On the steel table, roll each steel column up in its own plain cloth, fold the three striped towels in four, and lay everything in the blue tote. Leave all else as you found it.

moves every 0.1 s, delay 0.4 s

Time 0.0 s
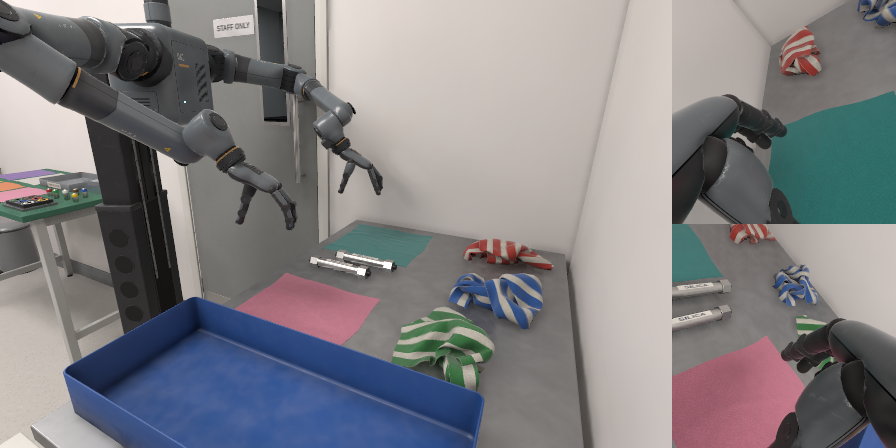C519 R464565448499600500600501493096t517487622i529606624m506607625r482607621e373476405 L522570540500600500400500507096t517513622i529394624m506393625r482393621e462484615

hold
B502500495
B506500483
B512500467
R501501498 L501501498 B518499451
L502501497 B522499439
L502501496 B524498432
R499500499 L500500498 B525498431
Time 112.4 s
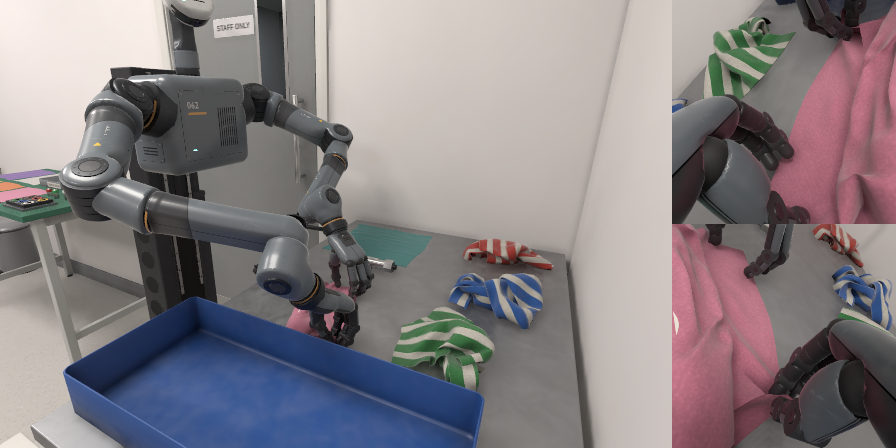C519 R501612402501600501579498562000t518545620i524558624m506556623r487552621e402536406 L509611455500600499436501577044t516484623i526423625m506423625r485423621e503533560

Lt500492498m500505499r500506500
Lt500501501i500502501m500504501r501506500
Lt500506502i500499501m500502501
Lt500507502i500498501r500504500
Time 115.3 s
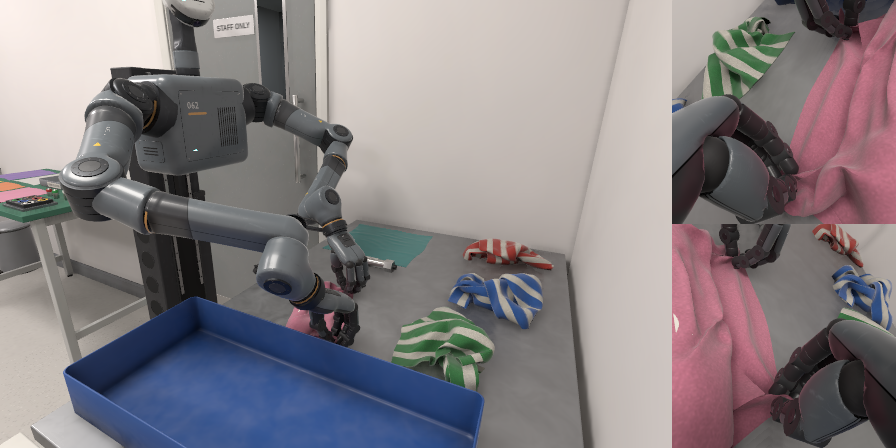C519 R501612402501600501579498562000t518545620i524558624m506556623r487552621e402536406 L509611455500600499436501577000t517456620i525442623m506442622r486442621e503534560

Li499511496r500501500
Lt503486494m500505499r500502500
hold
Lt503485494i499512496
Lm500505498
Lr500501500
L500502500501500500500t503484493i499513495m500506498
Lr500501500
hold
Lr500501500
hold
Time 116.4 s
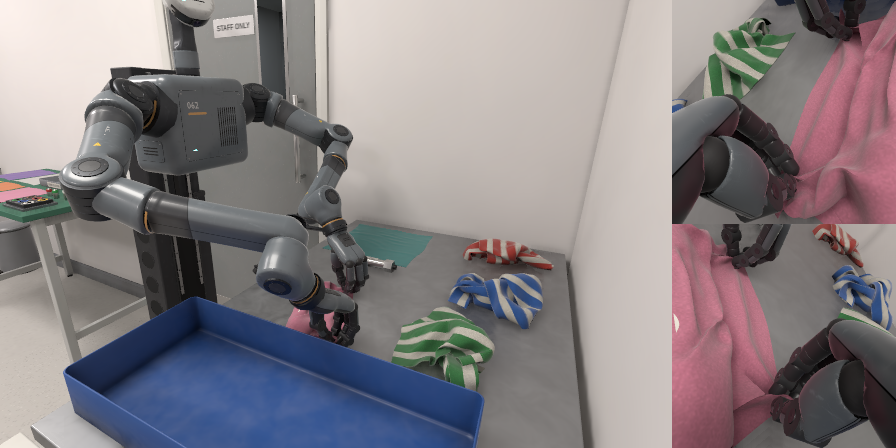C519 R501612402501600501579498562000t518545620i524558624m506556623r487552621e402536406 L509611455501600498436502577000t517455621i524442624m506443624r487446621e503534561

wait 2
R500498499 L500499501
R499495499 L499495501
R498492500 L498492500
R496491501 L497490500t503483492i499514495
R495490501 L496490500e503493500
R495490501 L494490500m500506497e503493500
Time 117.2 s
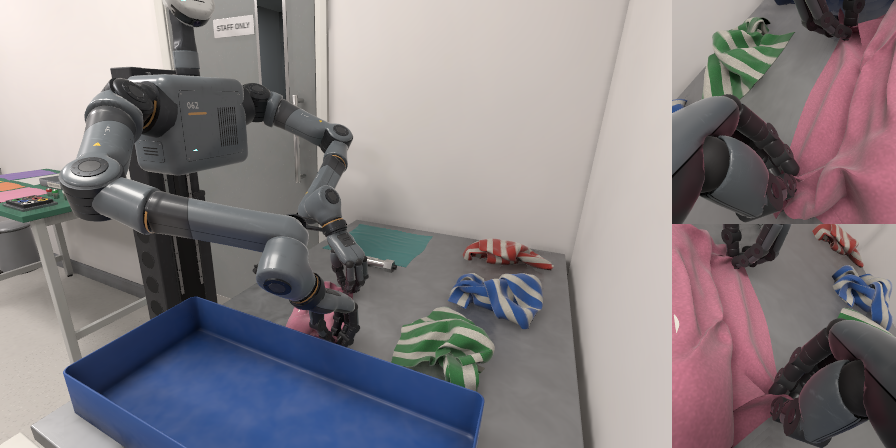C519 R500611402501600501579498562000t518545620i524558624m506556623r487552621e401536405 L509611456500600499436501577000t517455621i524442624m506443624r487447621e503533561

R493490501 L493490501r500501500e502495501
R491490501 L491489501e502496502
R488488501 L488488502e502496502
R486488502 L486487502e502495502
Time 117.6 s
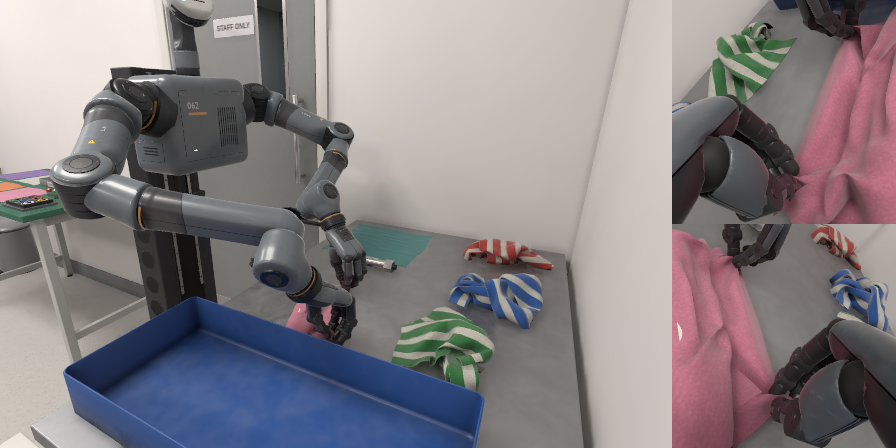C519 R499607402501600501579498562000t518545620i524558624m506556623r487552621e398534403 L508607456501600499436501577000t516455621i524443624m506443624r487447621e504531561

R486488502 L486487502
R487489502 L486489502
R488491502 L488491502
R489491502 L489491502
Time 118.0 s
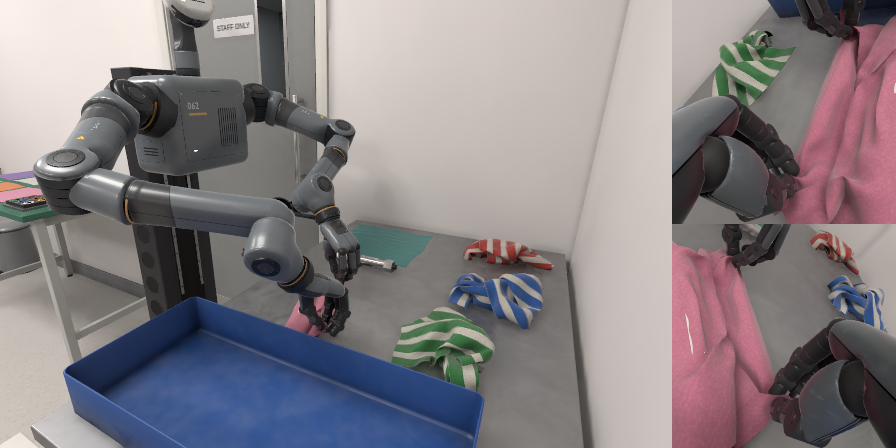C519 R494602403501600501579498562000t518545620i524558624m506556623r487552621e392531401 L503602456500600499436501577000t516455621i524443624m506443624r487448621e505529562

R489491501 L490491501
R490492501 L490492501
R491493501 L490493501
R492494502 L492494502
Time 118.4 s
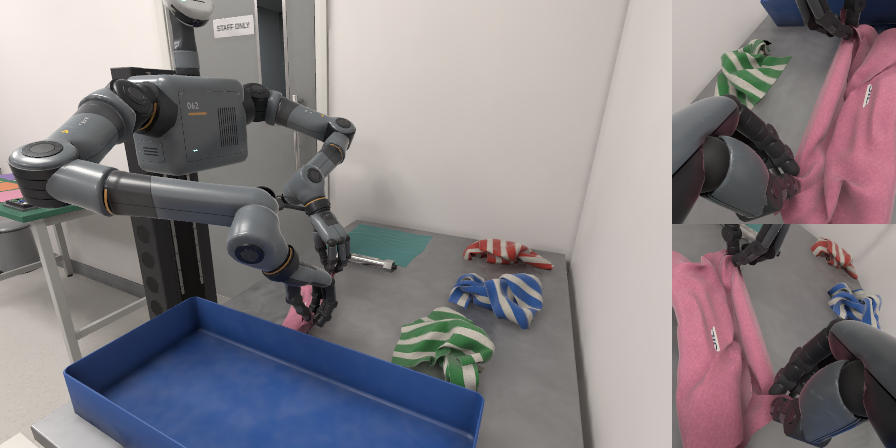C519 R490598403502600501579498562000t518545620i524558624m506556623r487552621e387529400 L498598457501600499436501577000t516455621i524443624m506443624r487448621e505528562

R495496501 L495496501
hold
hold
hold
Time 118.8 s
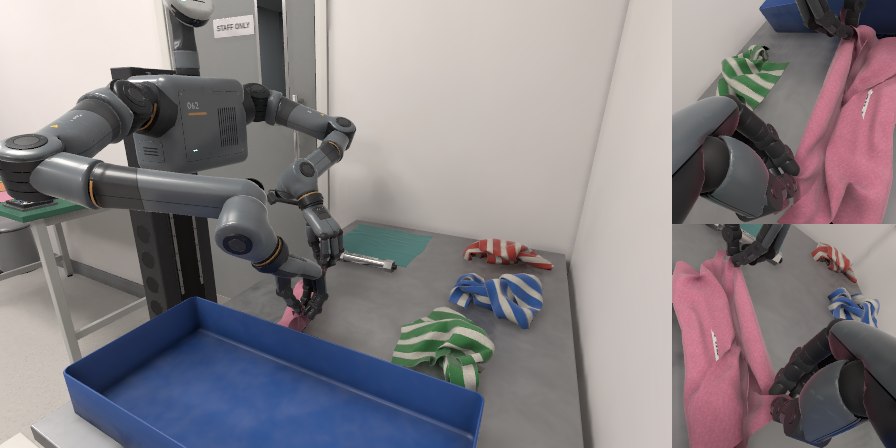C519 R485595404502600501579498562000t518545620i524558624m506556623r487552621e382525399 L494594457501600499436501577000t516455621i524443624m506443624r487448621e506528562

hold
hold
hold
hold
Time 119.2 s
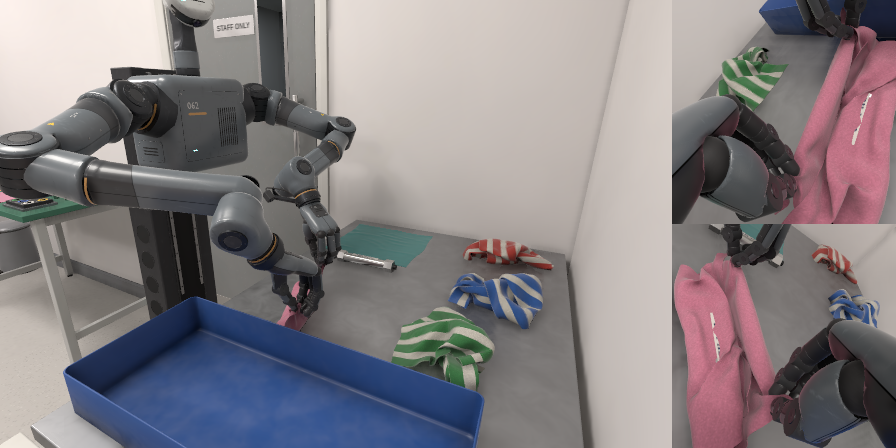C519 R484594404501600501579498562000t518545620i524558624m506556623r487552621e381525399 L493593457501600499436501577000t516455621i524443624m506443624r487448621e506528562

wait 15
R495496501 L496496501
R491493501 L491493502
R489491501 L489491502
R489492502 L490491501
R491492502 L491491501
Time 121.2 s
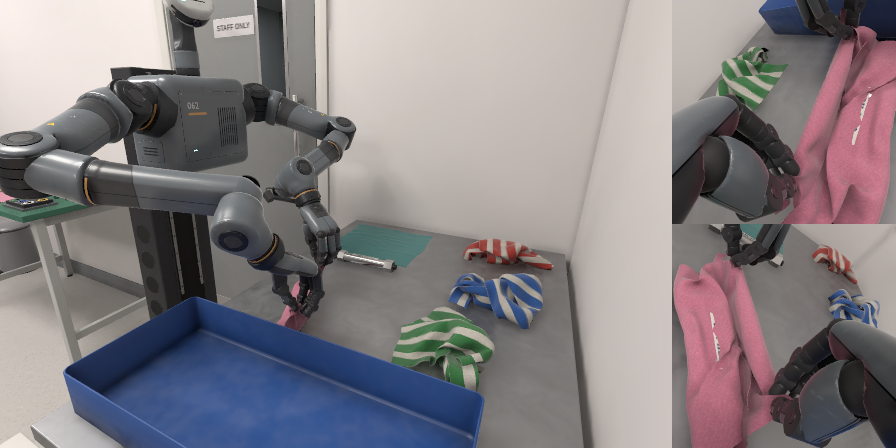C519 R484594404501600501579498562000t518545620i524558624m506556623r487552621e382525399 L493593457500600499436501577000t516455621i524443624m506443624r487448621e506528562

R492492501 L491492501e501496497
R491492501 L491493502e502494498
R491492501 L491493502e501497498
R492492502 L492492502
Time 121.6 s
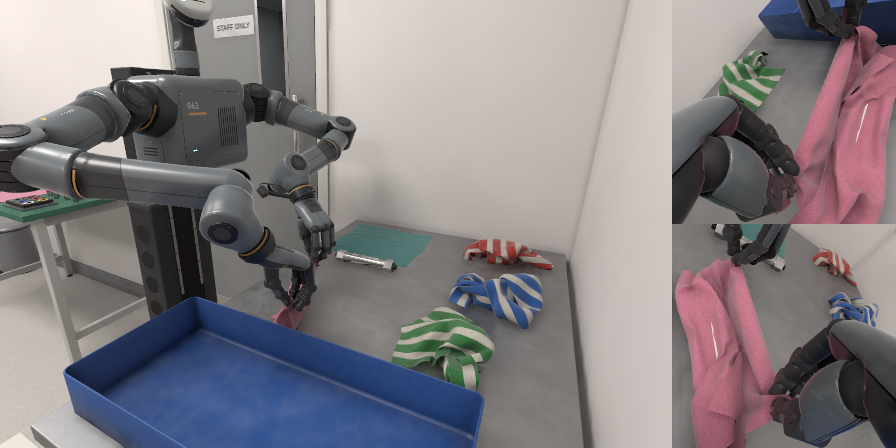C519 R480591405502600501579498562000t518545620i524558624m506556623r487552621e377522398 L489590458501600499436501577000t516455621i524443624m506443624r487448621e506527562

R492493501 L492492501
R493493501 L493492501
R494493501 L493493501
R496495501
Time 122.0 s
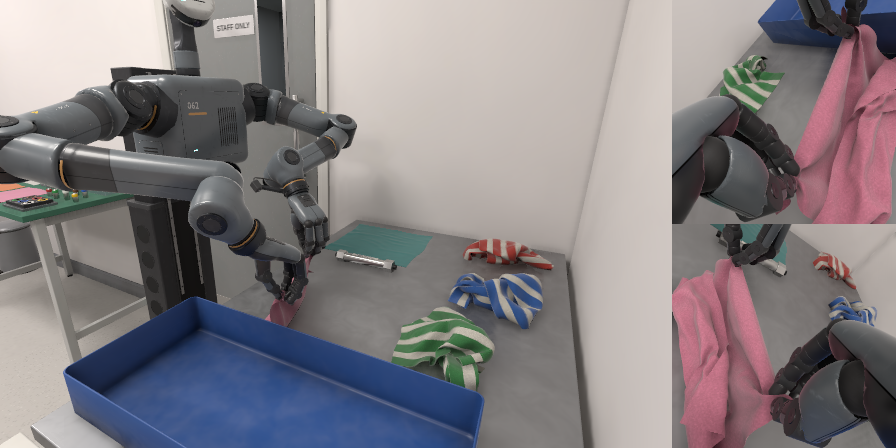C519 R476587405502600501579498562000t518545620i524558624m506556623r487552621e373518398 L485586459501600499436501577000t516455621i524443624m506443624r487448621e506526561

hold
hold
L500500500
R500500500
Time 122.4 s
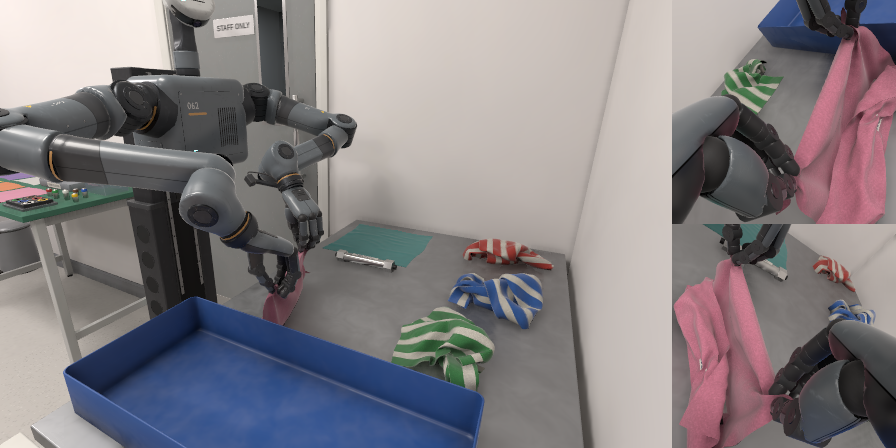C519 R473584405502600501579498562000t518545620i524558624m506556623r487552621e370515398 L482583459501600499436501577000t516455621i524443624m506443624r487448621e506525560

hold
hold
hold
hold
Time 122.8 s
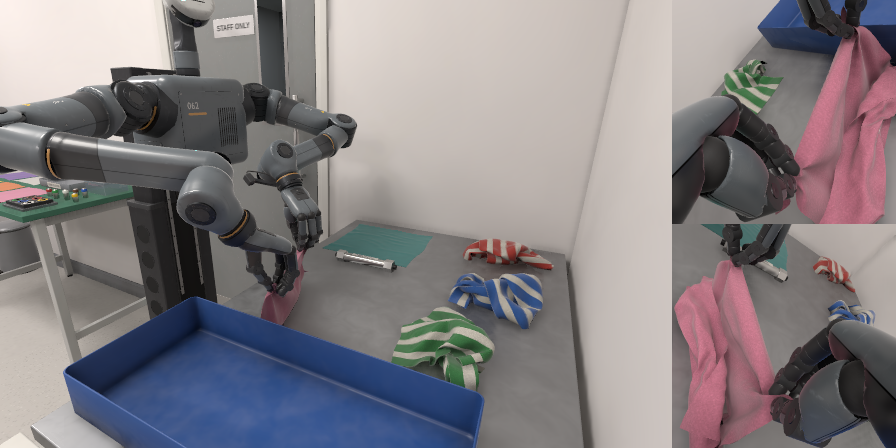C519 R473584405501600501579498562000t518545620i524558624m506556623r487552621e370515398 L482583459500600499436501577000t516455621i524443624m506443624r487448621e506525560

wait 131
R505500503 L505499503
R509500505 L509500505
R512499506e508503499 L511500506
R512499506e509503499 L512500507
R511500507e510503499 L512500506
R511500507e509503499 L511500506
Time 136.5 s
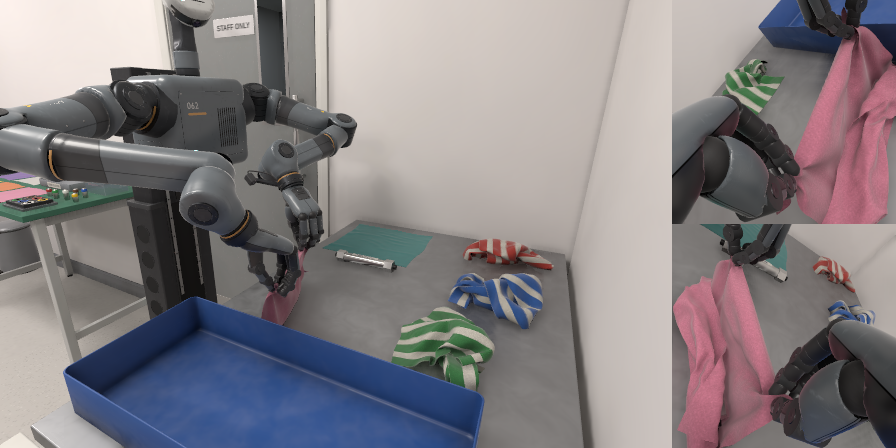C519 R475584407501600501579498562000t518545620i524558624m506556623r487552621e372516398 L483583460501600499436501577000t516455621i524443624m506443624r487448621e507525562

R511500506e509506500 L511500506
R511500506 L511500506
R511499506 L511500506
R511499506 L512500507
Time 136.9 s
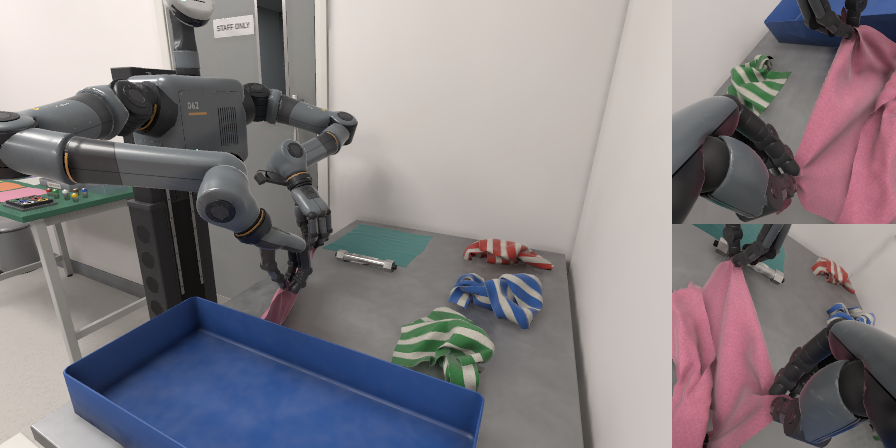C519 R479584409501600501579498562000t518545620i524558624m506556623r487552621e375517397 L488583462500600499436501577000t516455621i524443624m506443624r487448621e507523565

R511500507 L511499506
R511500506 L511500506
R511500506 L511500506
R510500506 L511500506
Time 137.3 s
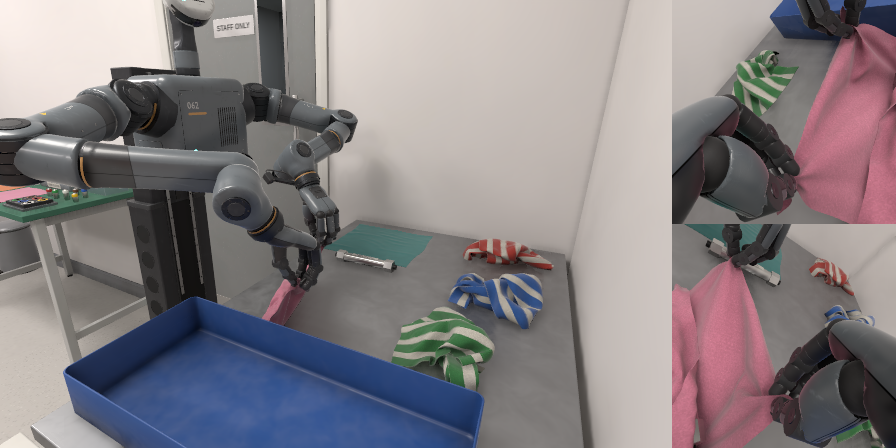C519 R484584411501600501579498562000t518545620i524558624m506556623r487552621e379520397 L493584465500600499436501577000t516455621i524443624m506443624r487448621e507522569

R507499504 L507500504
hold
hold
R499500500
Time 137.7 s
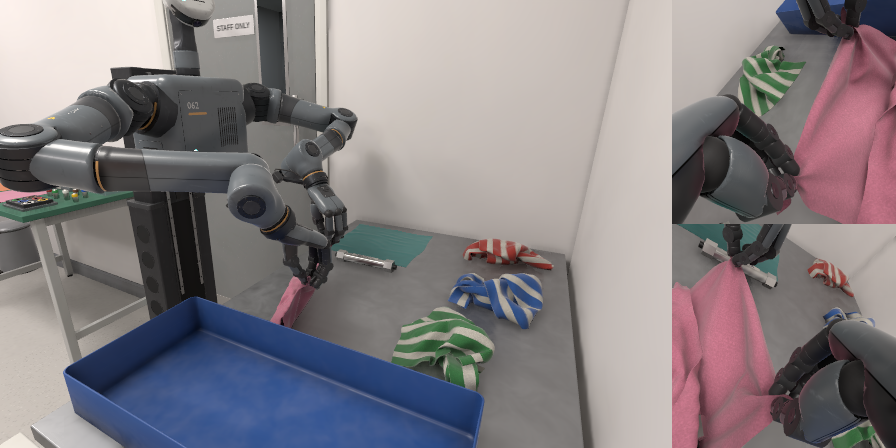C519 R489584414501600501579498562000t518545620i524558624m506556623r487552621e384523398 L498584468500600499436501577000t516455621i524443624m506443624r487448621e507521574

hold
hold
hold
hold
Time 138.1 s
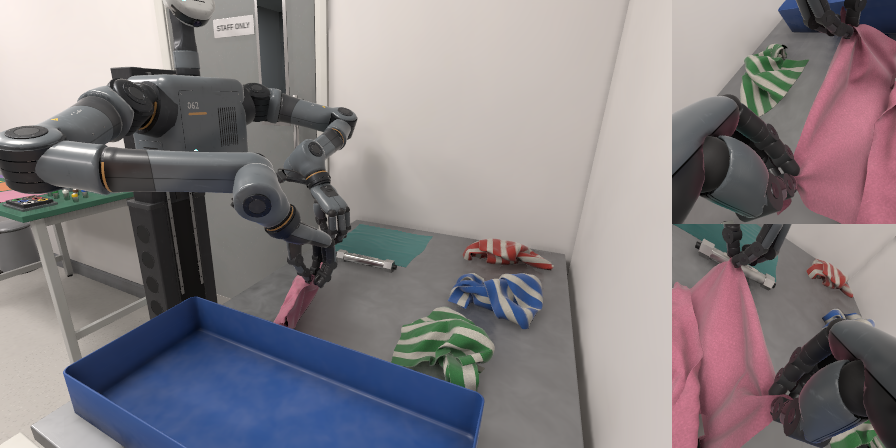C519 R490584415501600501579498562000t518545620i524558624m506556623r487552621e385523398 L499584468500600499436501577000t516455621i524443624m506443624r487448621e507520574

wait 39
R492500501500502499500 L492499501499499498500e500501498
R484500503500503497500 L484500503499497497500e500503496
R479500503499504496500 L480500504499496496500
R478501503499504496500 L478501503500496496500
R478503503500505495500 L477503503500496495500
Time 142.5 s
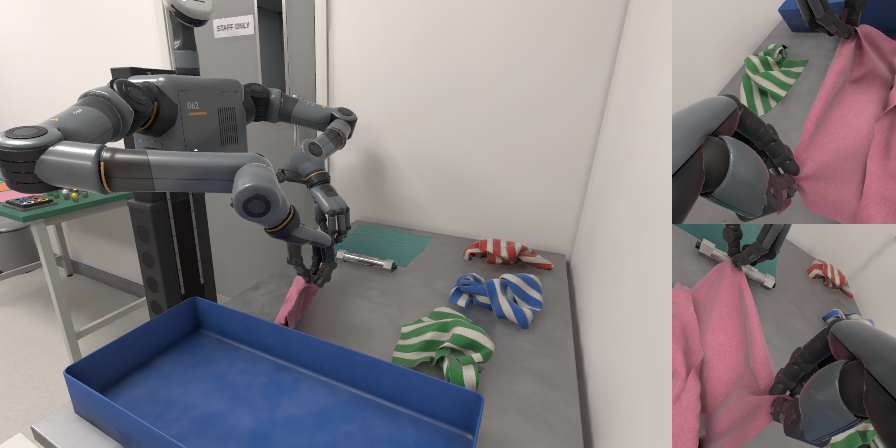C519 R490584415501600501579498562000t518545620i524558624m506556623r487552621e385523398 L499584468500600499436501577000t516455621i524443624m506443624r487448621e507520574

R477505503500505494500 L477505503499495494500
R477507503500505494500 L477507504499494494500
R477508503500506494500 L476509504499494494500
R478511503500506494500 L477511503498494494500
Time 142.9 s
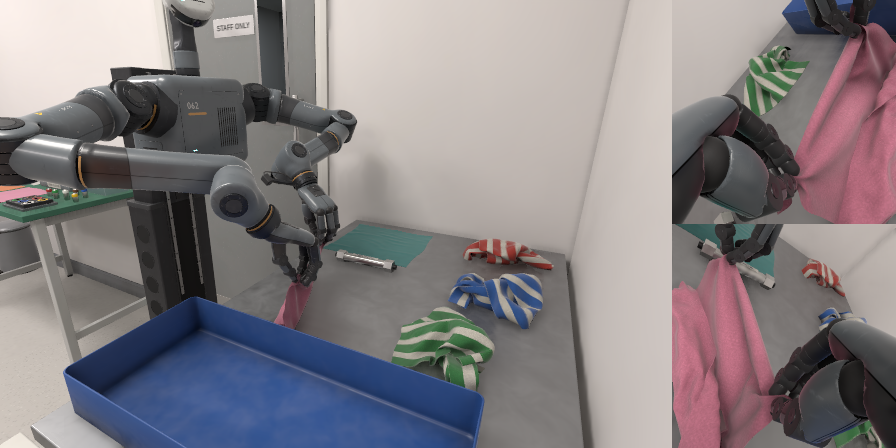C519 R482585416507600500582495557000t518545620i524558624m506556623r487552621e375519398 L491584469506600498432505573000t516455621i524443624m506443624r487448621e507523572

R480514503501506493500 L480514503498494494500e491517482
R482517502501506493500 L483516503498495494500
R485518502500506494500 L485518502499495494500
R488519502501505494500 L487520502499495494500
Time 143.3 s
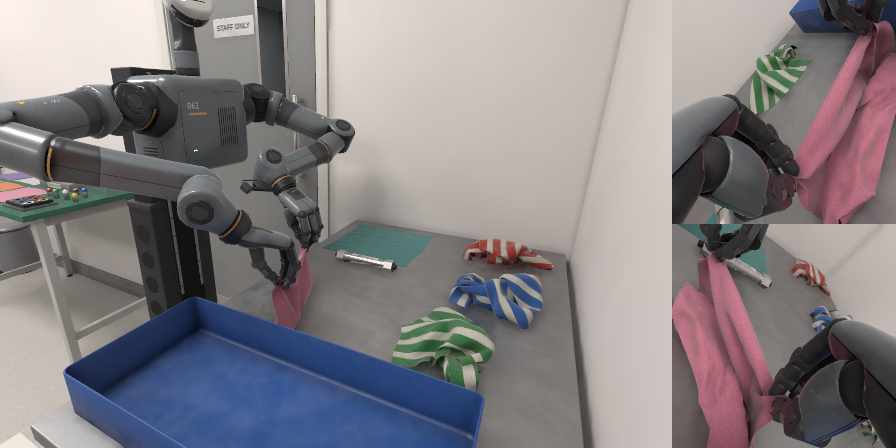C519 R471588417517599499586486550000t518545620i524558624m506556623r487552621e360511400 L480587471516599497427514567000t516455621i524443624m506443624r487448621e503533563

R490519501501504494500 L489520502498495495500
R493519501500504495500 L492519501498495495500
R495518500500505495500 L495518501498496495500m500507497e491511490
R497516499500504496500 L498516501498497496500
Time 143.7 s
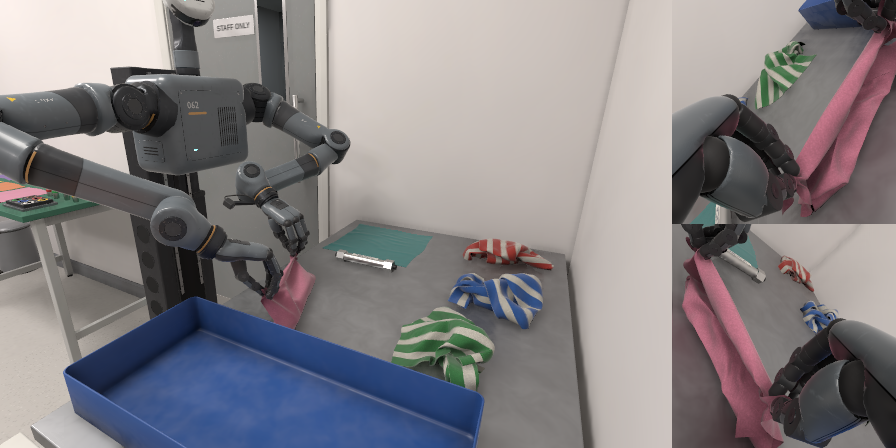C519 R465594418525597498588478543000t518545620i524558624m506556623r487552621e354511402 L474593471524597496424521561000t516455621i524443624m506443624r487448621e500539558

R499514500500503497500 L500514500499497497500
R500513500500503497500 L500513500499498498500
R501512500501503497500 L501512500499498498500
R502510499500502498500 L502510500499498498500
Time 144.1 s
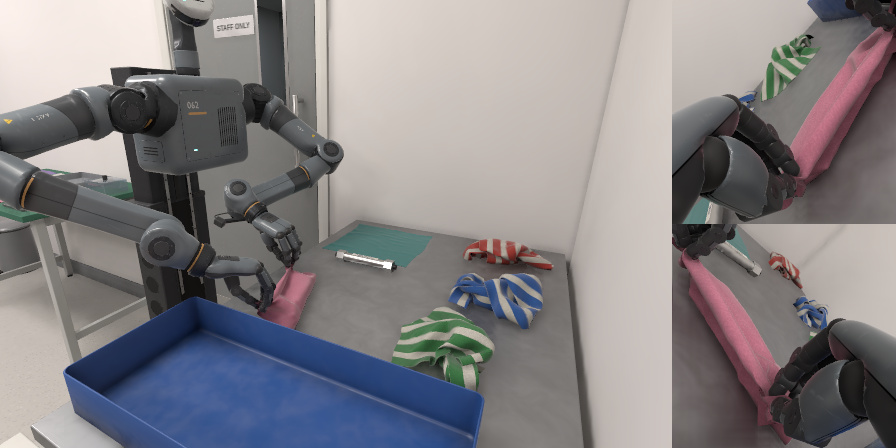C519 R462602419533594497588471537000t518545620i524558624m506556623r487552621e347523408 L470602472532595495422529555000t516455621i524443624m506443624r487448621e495546553

R503508499500502498500 L503507500499498498500
L502504500
R501501500 L501502501
hold
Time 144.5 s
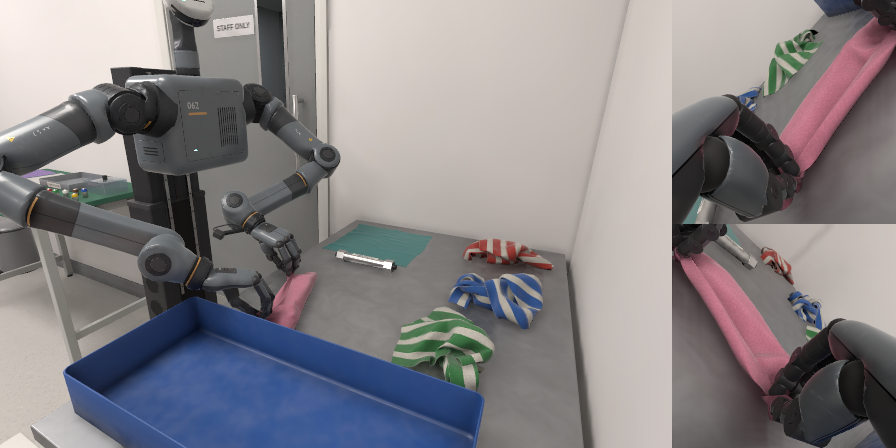C519 R462608419537593496588466533000t518545620i524558624m506556623r487552621e344533413 L471608472536593495421534551000t516455621i524443624m506443624r487448621e492549552

hold
hold
hold
hold
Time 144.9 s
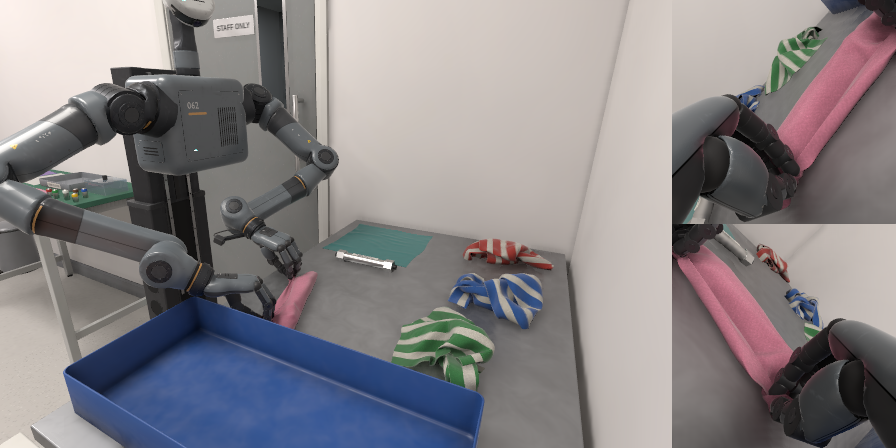C519 R463610418538592496588465531000t518545620i524558624m506556623r487552621e344535414 L472609472538592495421535550000t516455621i524443624m506443624r487448621e492550552

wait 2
R499499499i499486495 L500499500
Rt501509497i499489497m500497499r500502500 Lt503490496i499510496m500504498r500498500
R499498498t500497501i500497499m500501500r499506500 L499499501t501502501i500502499m500500499r499494500
R498498498t499489503i500502500m500504501r499508500 L498498502t501511503i500498500m500498501r499492500
Rt499485503i501505500m500507501r499509500 L498498502t501516503i501494500m500494501r499491500
R498499500t499488503i500504501m500504501r500504500 L498499502t500512502i500496500m500497501r500496500
Rt500491501i501506500m500506500r499506500 L498499502t500510500i501493500m500494500r499494500
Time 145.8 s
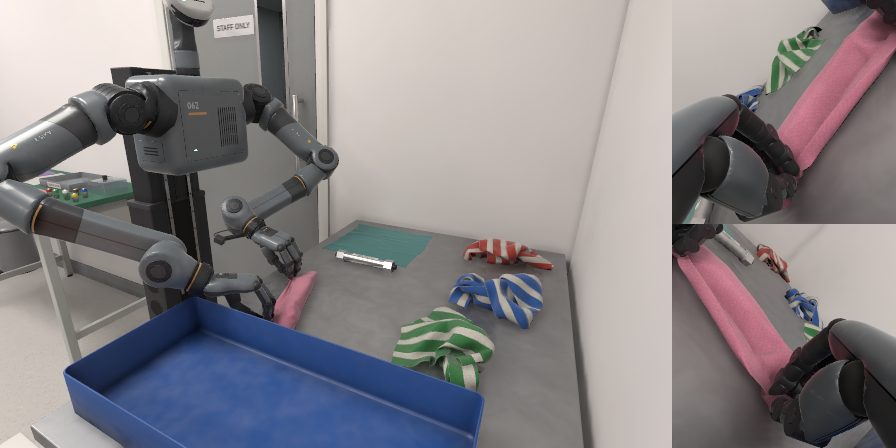C519 R463610418538592496588465531000t518545621i524558625m506556624r487553621e344534414 L472609472538592495421535550000t516455621i524443624m506443624r487447621e492550552

R498499501t500498500i500502500m500502500r500502500 L497499502t500502500i500498500m500498500r500498500
R498500501t500495500i501506500m500506500r499506500 L497500502t500505500i501494500m500494500r499494500
R497500501 L496500502m500495500
R495500502 L493499502m500496500e498501496
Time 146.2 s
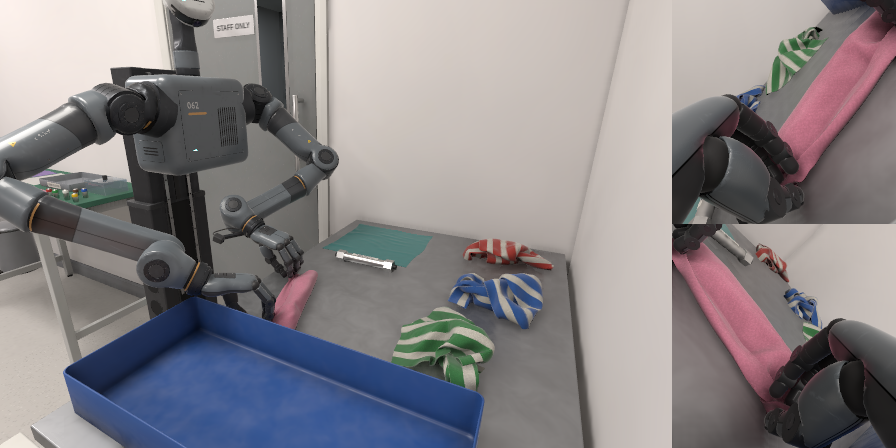C519 R462609417538592496588465531013t517532624i525561625m506562625r486562621e344533413 L471609472538592495421535550012t517468624i525439624m506439625r486439621e492550552

R493500504 L490499502e497502495
R490500506 L487500502e495504495
R488500507 L485500502
R490499507 L488500501
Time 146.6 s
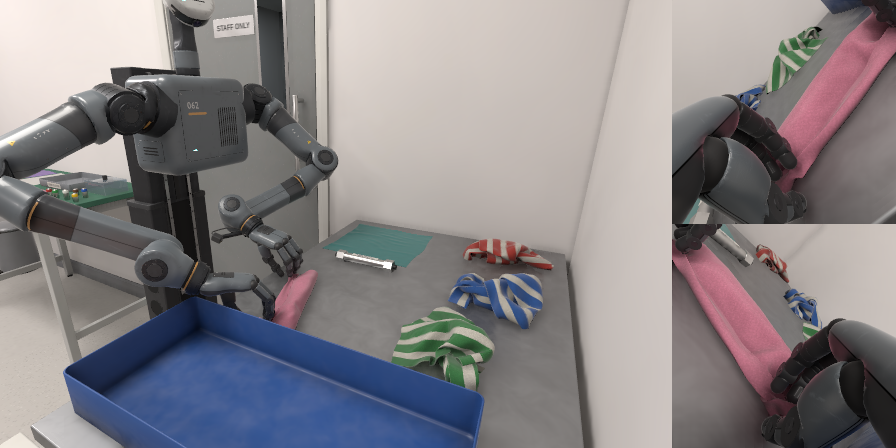C519 R461609418538592496588465531025t516526624i525567625m506567625r486567621e343533414 L469608473538592495421535550024t517473624i525433624m506433625r486433621e491551552

R493499505t500499500i500501500m500501500r500501500 L491500501t500502500i500498500m500498500r500498500
R497497503502503504500t500498500i500502500m500502500r500502500 L496498501500501504500
R501494501503505508500t500499500i500501500m500501500r500501500 L500494501500501509500t500503500m500498500r500497500
R502488500503506510500t500497500i500502500m500503500r500503500 L503489501501502510500t500503500i500498500m500498500
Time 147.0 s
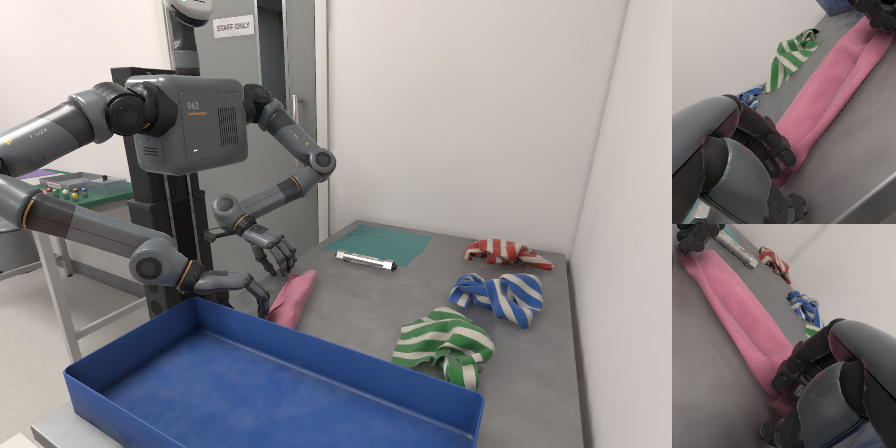C519 R456609420538592496588465531026t516526624i525568625m506568625r486568621e339532417 L463608474538592495421535550026t517474624i525432624m506432625r486432621e489553550

R502483500503506510500t500498500m500501500r500501500 L503486502501502510500t500503500i500498500m500498500r500498500
R502478501503506510500t500496500i500503500m500504500r500504500 L503482502501502511500t500503500i500497500m500497500r500497500e513488513
R502475501503506510500t500499500i500501500m500501500r500501500 L503478503501502511500e513487514
R502472501504506511500t500496500i500504500m500504500r500504500 L504476504500502510500t500503500i500497500m500497500r500497500e512487515
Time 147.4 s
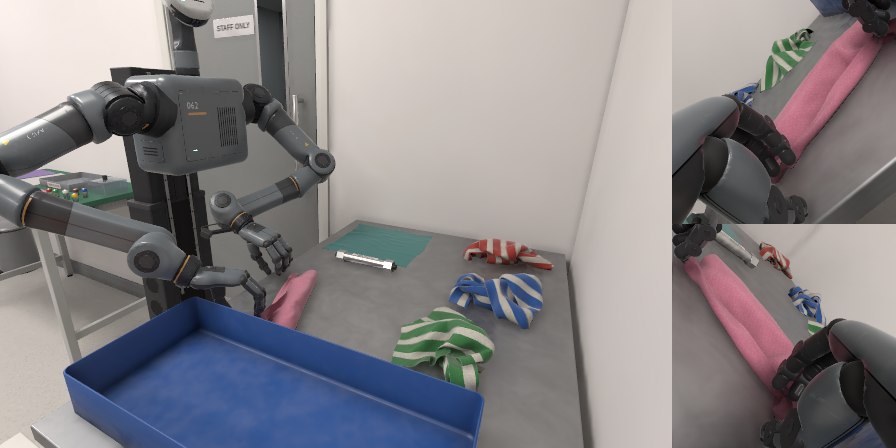C519 R455608421533594497591469527029t516524624i526570625m506569625r485570621e337533418 L462607474532595494419530550029t517476624i526430624m506430625r485430621e489552552

R501472501504505510500 L504476504500502509500e510488515
R501483501502503506500 L503485503500501506500
R500494500
L499500500
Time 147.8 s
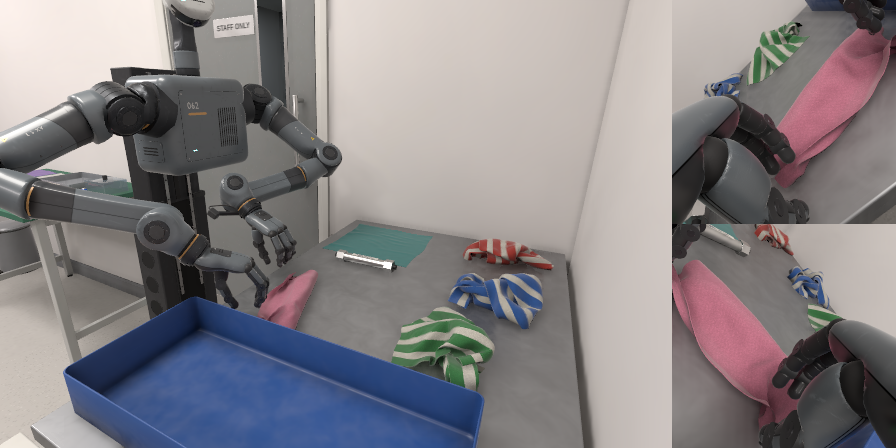C519 R455598422516599499597484516034t516521624i526572625m506572625r485573621e339530415 L463598475514599495417515554036t517479624i526427624m506427625r485427621e496546560

hold
L500500500
hold
R507500504500501501500t501497500i500503500m500503500r500503500 L506498507501501500500t500501500i500499500m500499500r500499500
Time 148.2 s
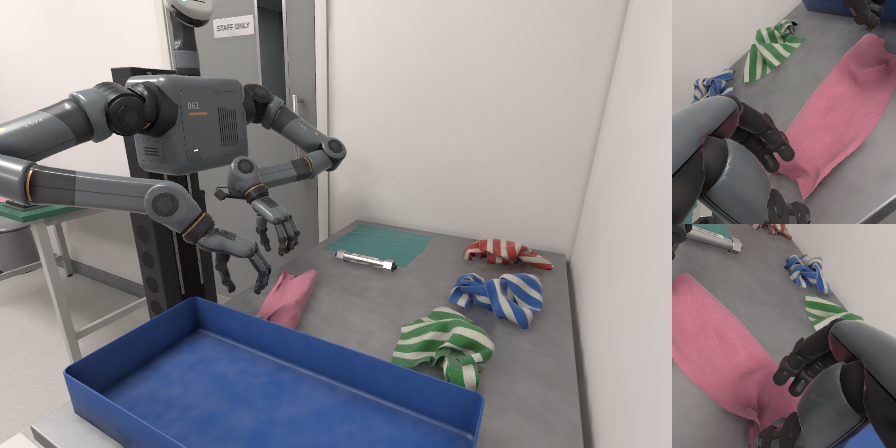C519 R456591422508600501599491512040t516519624i526575625m506575625r485575621e341527413 L463593476507600494417509555039t517481623i526425624m506425625r485425621e497544562

R518500510500503503500 L514493517501504501500
R526499514500505504500t500496500i500503500m500503500r500503500 L521491524501507502500t500502500i500498500m500498500r500498500
R528499515500505504500t500496500i500504500m500503500r500504500 L523491526502507502500e513470541
R526500515500505504500t500496500m500504500 L522491524502507502500t500503500i500498500m500498500r500498500
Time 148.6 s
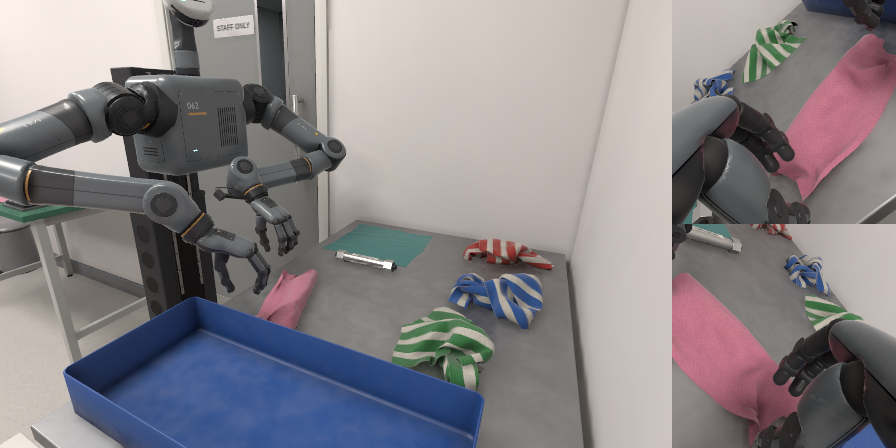C519 R456592422508600501599492512040t516519624i526575625m506575625r485575621e341528413 L463593477507600495417509555039t517481623i526425624m506425625r485425621e498544563

R523500514500505504500t500495500i500505500m500505500r500505500 L521491520502507502500e501477540
R518501511499505503500 L514491514501507502500t500502500i500498500m500498500r500498500e483508543
R513500509499503502500t500495500i500505500m500505500r500505500 L510493510500505501500e463541543
R509500508500502502500 L511496509501503500500e452553536
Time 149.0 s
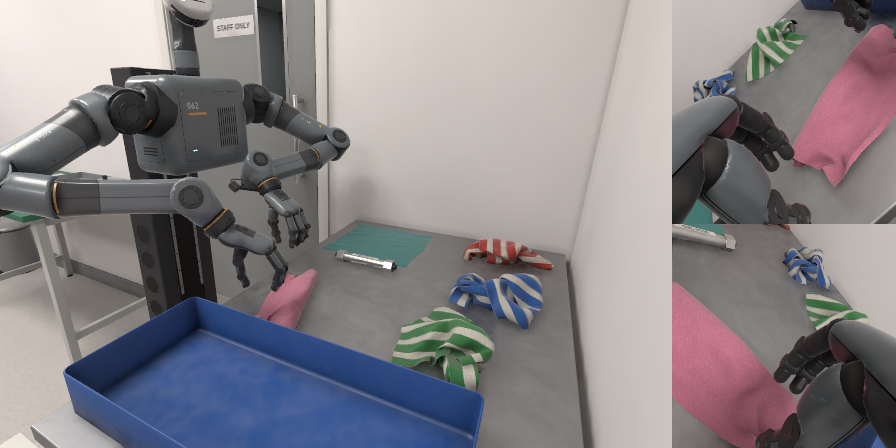C519 R465592427503600501600497506047t517515624i526579625m506579625r485579621e350538412 L471590485505600496421506561042t516483623i526424624m506424625r485423621e502536576

R508500507500503502500 L511497509501503500500e449548527
R509501507500503502500t500496500i500504500m500504500r500504500 L513497509501504500500t500502500i500499500m500499500r500498500e446543520
R511502508500504503500m500503500 L516495510501505501500e443541513
R512506510500504504500 L518494511501504501500r500499500e453531506
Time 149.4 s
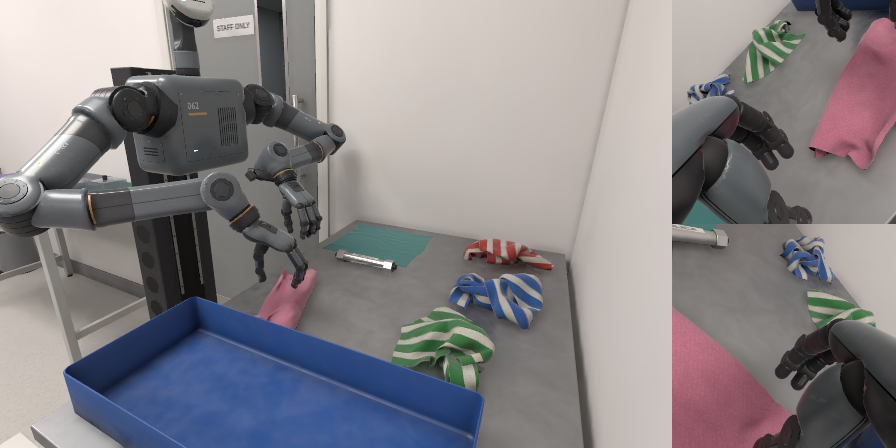C519 R473592432498600500600502499057t517510624i527584625m506584625r484584621e362546412 L477586492501600497428503569047t516485623i526422624m506422625r485422621e495538594

R512511512500504504500 L519494510e474515503
R510517511500503504500 L518494506e493503502
R508521508501503505500 L515495503
R505521504501502504500 L510496502
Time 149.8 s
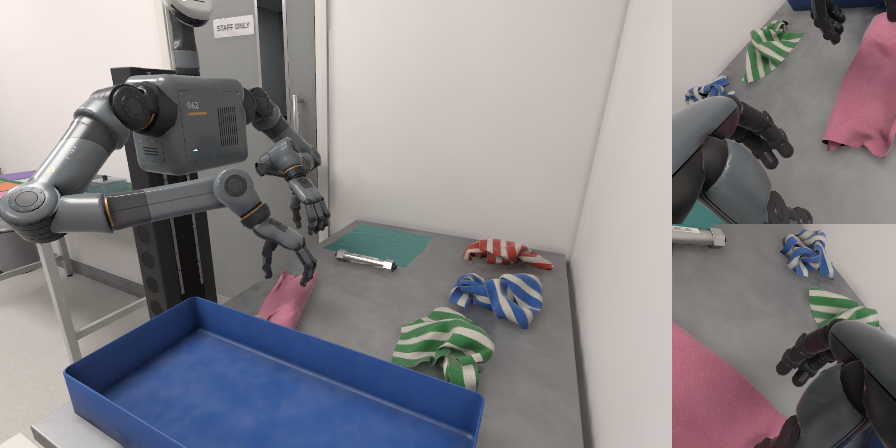C519 R477593435494600500600506495066t517506624i527588625m506588625r484588621e368550413 L483585496500600499432501574049t516486623i526421624m506421625r484420621e472557603

R502517502
R500514501
R500513500
R500512500
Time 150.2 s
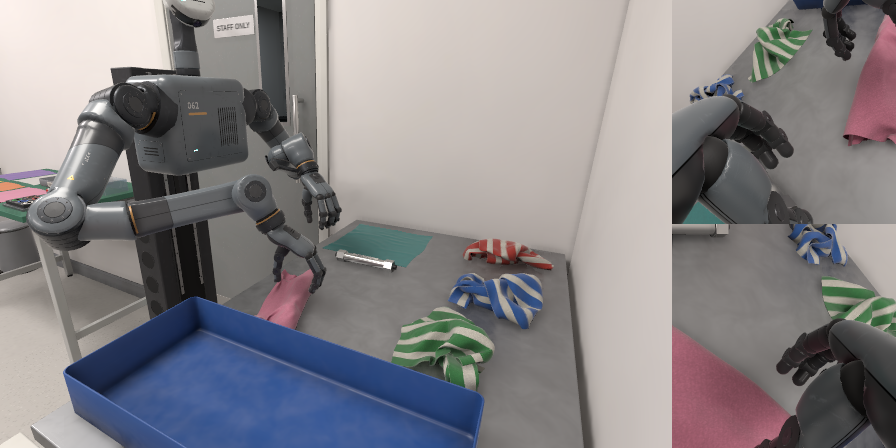C519 R481601440487599502598514489068t517505624i527589625m506589625r484589621e378556417 L491582500500600499433500575049t516487623i527421624m506420625r484420621e466560604

R500510500
R500507500
R500503500
hold
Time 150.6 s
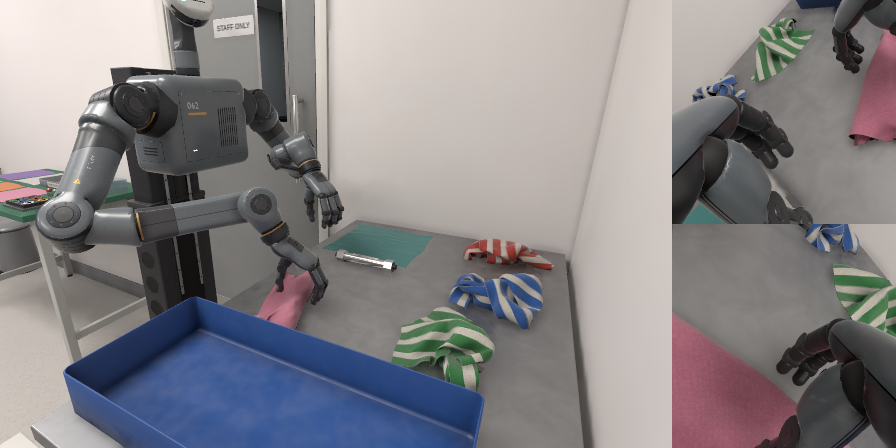C519 R481607440486599502598514489068t517505624i527589625m506589625r484589621e377557418 L491582500500600499433500575049t516487623i527421624m506420625r484420621e466560604

hold
R499501500500500498500i500502500r500498500
R499501500500500496500t500506500i500498500m500498500r500496500
R499501500499500495500t500500499i500500499r500498500
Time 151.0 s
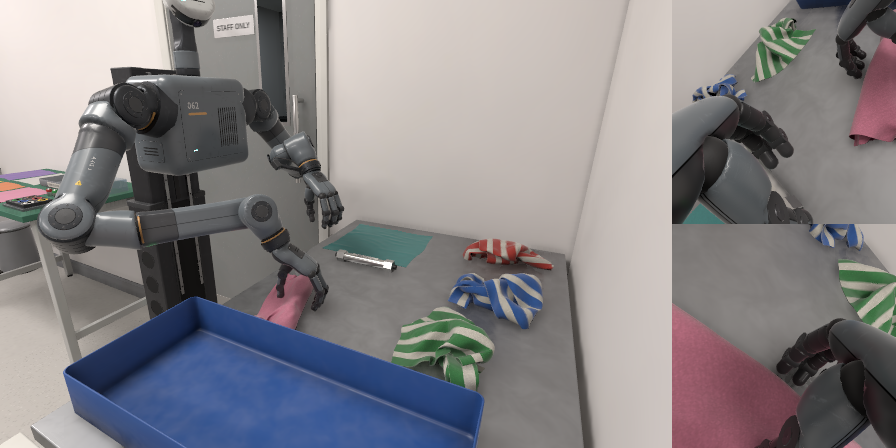C519 R481609440486599502598514489068t517505624i527589625m506589625r484589621e377558419 L491582500500600499433500575049t516487623i527421624m506420625r484420621e466560604

R499501500499500495500t500503500i500497500m500495500r500495500
R499502500499500496500t500503500i500496500m500495500
R500502500499500495500t500505500i500495500m500495500r500495500
R500502500500500495500m500495500r500496500
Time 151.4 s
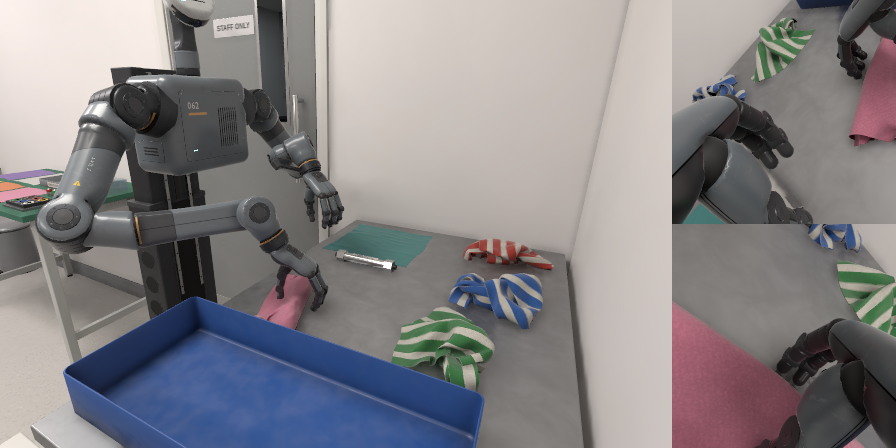C519 R481610440490599502599510489065t517507624i527589625m506588625r484587621e375558419 L491582500500600499433500575049t516487623i527421624m506420625r484420621e466560604

R499501500500501496500t500503500i500496500m500497500
Rt500505500r500496500
R500500500500500499500t501515499i499491500m500496499r500496500
Rt500501500i500499500m500499500r500499500
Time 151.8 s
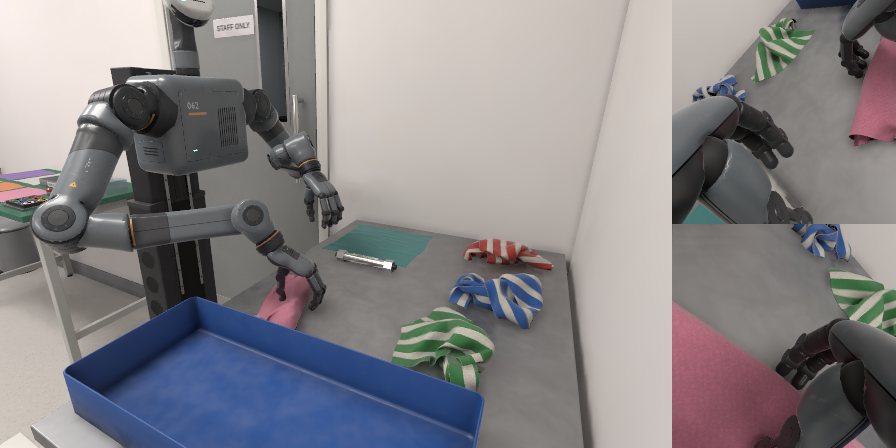C519 R481611440497600500599503489056t517510624i527584625m506583625r484582621e371559421 L491582500500600499433500575049t516487623i527421624m506420625r484420621e466560604

R500501500t500508499i500494499m500495499r500495500
Rt500496500i500499500m500499500r500500499
Rt500499500i500499500m500500501r500496500
Rt500505500i500497500m500499500r500496500
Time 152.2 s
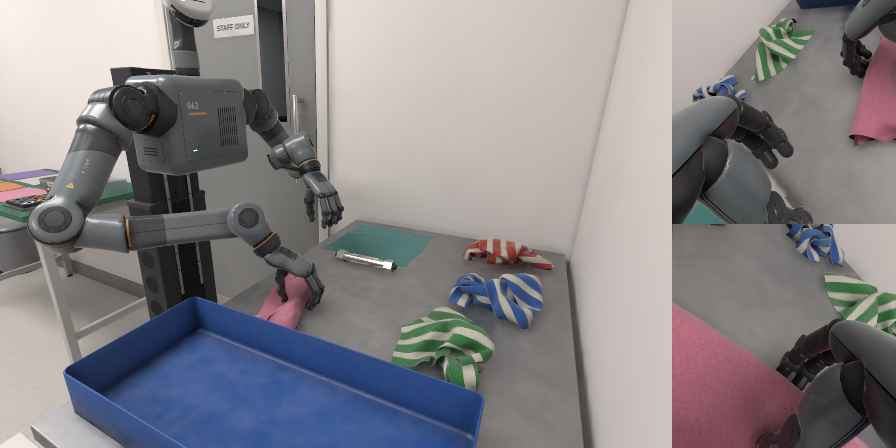C519 R481611440500600500599500488047t517516624i527580625m506580625r485578621e370559421 L491582500500600499433500575049t516487623i527421624m506420625r484420621e466560604

Rt500501500i500498500m500498500r500498500
Rt500502500r500497500
Rt501513497i499492499m500495499r500496500
Rt502525493i499486497m500492498
